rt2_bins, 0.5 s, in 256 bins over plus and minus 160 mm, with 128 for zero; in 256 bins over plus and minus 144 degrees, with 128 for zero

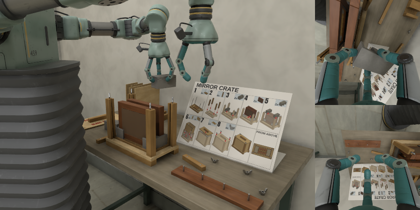R 596 -92 1160, 0 0 -100, -34 94 0, 41, tips 0 -28 146, 25 14 146, -25 14 147. L 479 237 1107, 3 17 -99, -10 98 16, 53, tips 0 35 146, 29 -17 146, -30 -17 146. Base. Camera 508 -770 1261, -4 96 -26, 100 4 -1

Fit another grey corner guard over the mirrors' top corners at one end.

0 128 127 128 128 128 128 182 128 128 128 128 128 128 128 128 128 108 56 105 129 128 137 186 128 128 128 128 128 128 127 129 128 128 128 128
